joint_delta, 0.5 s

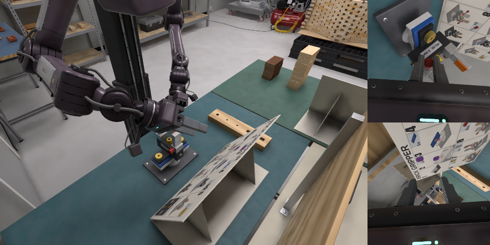R joints -22 32 28 108 -64 -3 -28, 454 -312 1090, 65 55 -52, -69 15 -70, 45. L joints -15 6 -48 87 -11 -16 -68, 289 -187 920, 37 -77 -52, 69 -15 71, 16. Torso joints 946. Base. Camera 620 -633 1455, -39 61 -68, 85 53 -2

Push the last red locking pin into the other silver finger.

L502495497496505499497485 B500500500
